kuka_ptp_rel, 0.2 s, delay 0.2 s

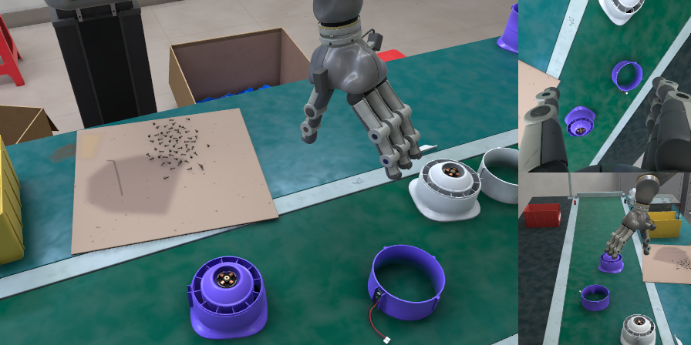R joints -33 50 -15 75 6 50 -27, 731 307 229, 22 12 -97, 87 42 25, 152, tips 0 -92 176, 30 90 178, 0 90 178, -30 90 178. Torso joints 822. Camera 1255 -67 739, -68 27 -68, 37 93 0

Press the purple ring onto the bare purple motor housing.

PTP_REL {A1 1.30, A2 6.48, A3 -1.01, A4 -7.65, A5 6.82, A6 -1.74, A7 12.78}
